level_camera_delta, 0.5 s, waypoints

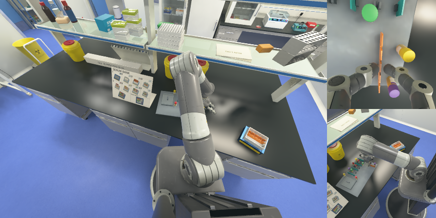R 330 836 545, 10 100 -1, 99 -10 -12, 7, tips 0 -17 176, 30 125 157, 0 14 178, -30 124 157. Base. Camera 892, 0 83 56, 100 0 0

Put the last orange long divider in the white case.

R500509500500500500493t500507498i500500500m500491497r500499501 B500500500
